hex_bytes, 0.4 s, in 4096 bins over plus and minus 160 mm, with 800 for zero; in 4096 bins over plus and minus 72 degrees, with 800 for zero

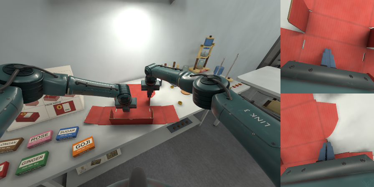R 61 428 553, 0 98 22, 100 -1 2, 2. L -75 459 449, 0 92 40, 100 -1 2, 0. Base. Camera 476, 0 60 80, 100 0 0

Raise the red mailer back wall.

6E48076AA800800800FC3804804802800800800FFF800800800
